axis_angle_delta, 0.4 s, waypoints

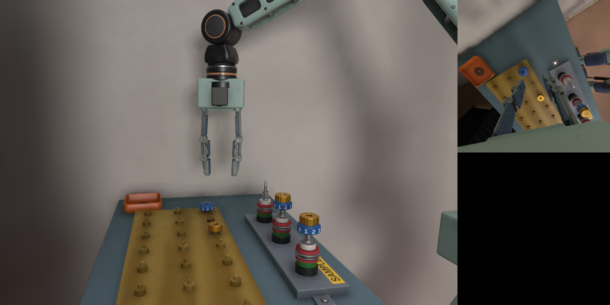R 440 -340 974, 0 0 -100, -97 26 0, 46. Base. Camera 568 377 1125, -19 -97 -17, -98 20 1

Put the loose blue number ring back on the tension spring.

position: 2.8 -2.1 -5.6; rotation: -0.66 -0.52 0.54 0.8
base: -0.1 -0.1 0.0
